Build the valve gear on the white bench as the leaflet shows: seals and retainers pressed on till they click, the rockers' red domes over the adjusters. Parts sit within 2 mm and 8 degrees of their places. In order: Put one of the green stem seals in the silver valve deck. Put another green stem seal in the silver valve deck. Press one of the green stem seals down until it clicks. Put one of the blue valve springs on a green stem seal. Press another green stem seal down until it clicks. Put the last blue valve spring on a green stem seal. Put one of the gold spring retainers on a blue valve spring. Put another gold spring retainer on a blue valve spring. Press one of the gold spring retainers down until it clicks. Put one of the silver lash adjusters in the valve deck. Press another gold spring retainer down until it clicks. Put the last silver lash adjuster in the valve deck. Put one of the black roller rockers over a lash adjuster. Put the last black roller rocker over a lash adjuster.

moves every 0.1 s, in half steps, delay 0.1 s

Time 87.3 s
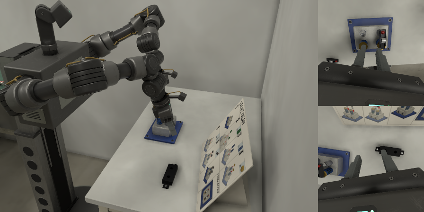C530 R515665485534594502506500400051e447587444 L504669550516598489442500419026e492583613

L489522584499564498500
L489524581499564498500
L487528582497566500500
L489532584498566501500
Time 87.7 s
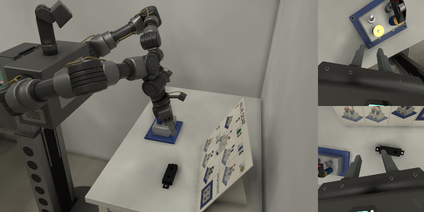C530 R515665486534594502506500400051e447587444 L501675568510598482411500455032e489589637

L487534582498564501500
L489536581497566500500e463538580
L489538581497566500500
L490538579499562498500
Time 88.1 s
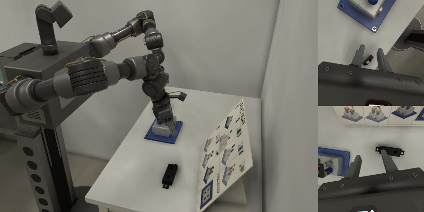C530 R515665486534594502506500400051e447588444 L499681584500597478400500496032e483598657

L488542577500560500500
L492542565498552501500
L493540549498538501500
L496530530500524500500
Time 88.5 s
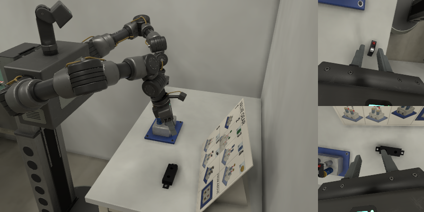C530 R515665486534594502506500400051e447588444 L497691601490597478409500542032e476606668

L498520514
L500510503502504499500
hold
L500500500500500500500
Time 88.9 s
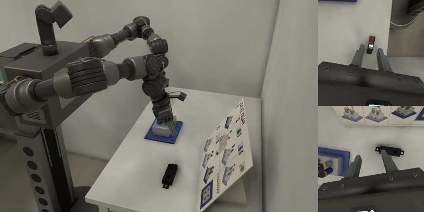C530 R515665486534594502506500400051e447588444 L496695604488597479413500549032e475609670

L500500500
hold
L499502498
L499506498
L498512497500498500500
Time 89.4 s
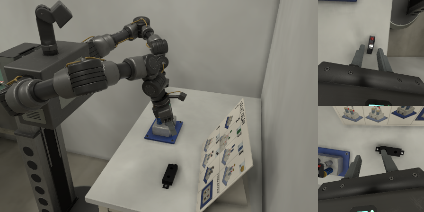C530 R515665486534594502506500400051e447588444 L496695604488597479413500549032e475609669

L496520498
L497526500500498500500
L499528498500498500500
L499526498e504522502
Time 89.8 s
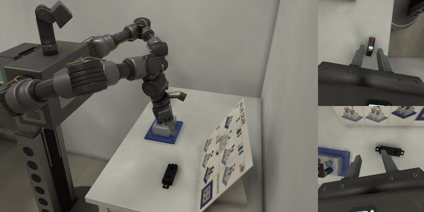C530 R515665486534594502506500400051e447588444 L496699604488597479412500548032e476611669

L498524501e502520503
L498518501
L500512500
hold
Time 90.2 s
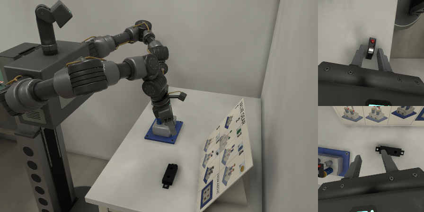C530 R515665486534594502506500400051e447587444 L496704604488597479412500547032e477615669

hold
L500500500500500500468
L500500500
hold
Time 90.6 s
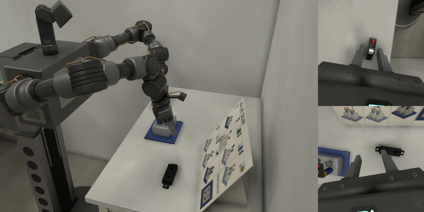C530 R515665486534594502506500400051e447587444 L496705604488597479412500547030e477615669

hold
hold
hold
L499494498
L500486497500498500500
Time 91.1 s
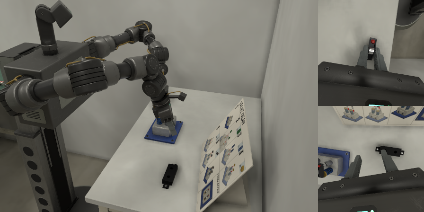C530 R515665486534594502506500400051e447587444 L496705604488597479412500547016e477615669

L503472490500490500500
L503460480500480500500
L507448465500468500500
L512440452500454500500
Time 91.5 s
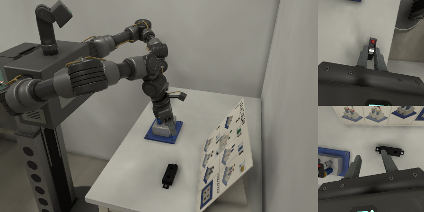C530 R515665486534594502506500400051e447587444 L496699601491597478407500538016e477613669

L516438442500444500500
L518438438500438500500e519456464
L520442434500436500500
L517450434500436500500
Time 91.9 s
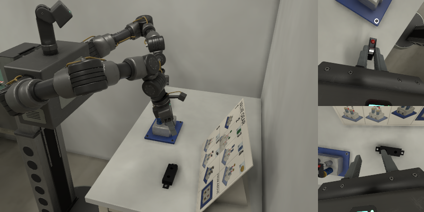C530 R515665486534594502506500400051e447587444 L500685588501597476400500496016e480605663

L517456434500436500500
L518462436499436498500
L520468434499436498500
L517474434500436500500e526458413
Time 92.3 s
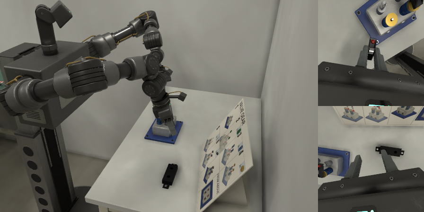C530 R515665486534594502506500400051e447587444 L504676574512597479413500450016e487597649

L517480434500434500500e524460407
L518484436500436500500e521468405
L514492441500440500500e514472406
L513500449499448498500e504468416
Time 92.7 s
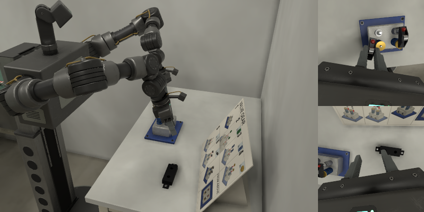C530 R515665485534594502506500400051e447587444 L508672560520597487446500416016e492589630

L511508463499462498500e503478434
L505510477500476500500
L502512489500486500500
L500510497
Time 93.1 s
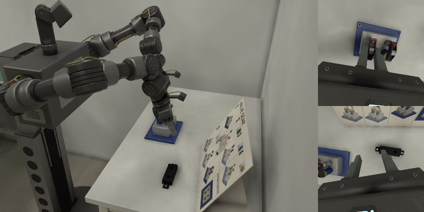C530 R515665485534594502506500400051e447587444 L510674553523597493469500405016e493585615

L501506502
hold
hold
hold
L500502500
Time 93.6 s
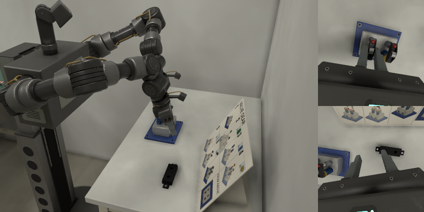C530 R515665486534594502506500400051e447587444 L510675553523597493470500405016e494586614

L498504501
L497506502
L498508501
L497508500
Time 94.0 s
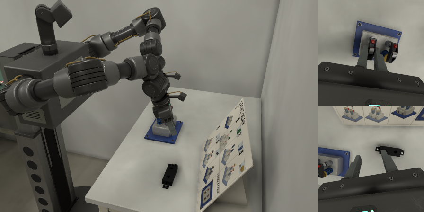C530 R515665486534594502506500400051e447587444 L510676553523597493470500405016e494586614

L499508498
L500506500
L500504500
hold
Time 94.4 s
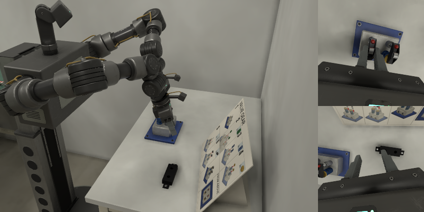C530 R515665486534594502506500400051e447587444 L510678553523597493470500405016e495587614

hold
L500502500500500500510
hold
hold
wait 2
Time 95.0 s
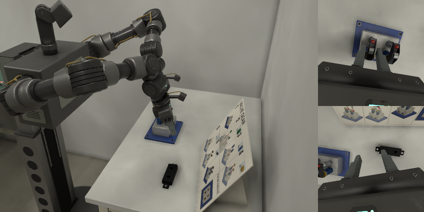C530 R515665486534594502506500400051e447587444 L510678553523597493470500405026e495588614

hold
L498496501
L500490500
L500480500
L500468500
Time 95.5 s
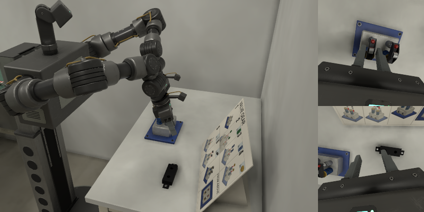C530 R515665486534594502506500400051e447587444 L510677553523597493470500405026e494587614

L500456507
L501448519499500498500
L501444539498500494524
L502444562497498492500e460456568
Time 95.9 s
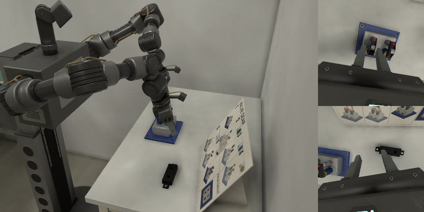C530 R515665485534594502506500400051e447587444 L510667555524597492470500405026e492582617

L504450575497498492500e451454579
L506458577499498491500e458474579
L505470565499498491500e468492569
L504482544
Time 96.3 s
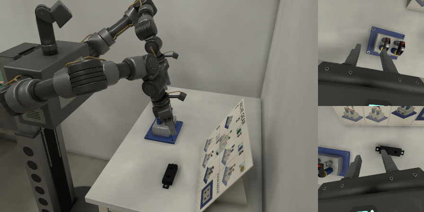C530 R514665486534594502506500400051e447587444 L511657571531595491471500404050e483575633

L502490523500500497500
L501496509
hold
hold
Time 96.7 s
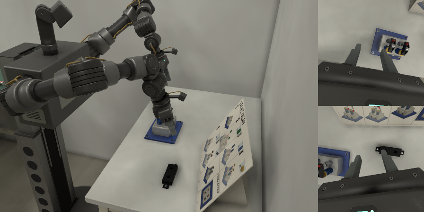C530 R515665486534594502506500400051e447587444 L511655576533594490471500404050e480575640

hold
hold
hold
hold
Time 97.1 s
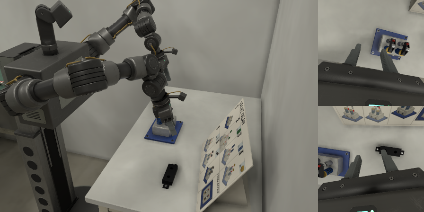C530 R515665486534594502506500400051e447587444 L511655576533594491472500404050e480575640

hold
hold
hold
hold
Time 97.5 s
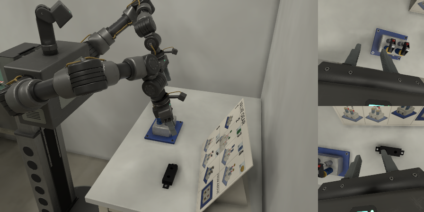C530 R515665486534594502506500400051e447587444 L511655576533594491472500404050e480575640

done
